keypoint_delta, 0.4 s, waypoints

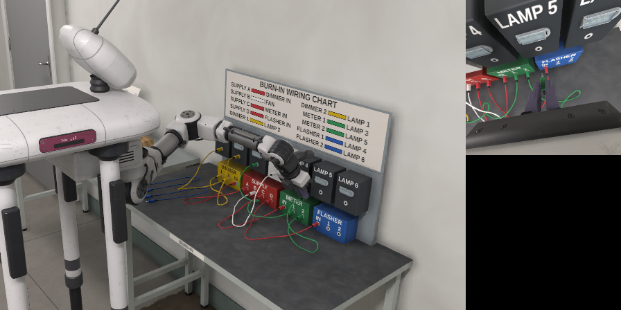R 270 748 1627, 43 82 38, 65 1 -76, 10. Camera 922, 1 35 94, 100 -4 0

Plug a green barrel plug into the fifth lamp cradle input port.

R522501520507501493494501507
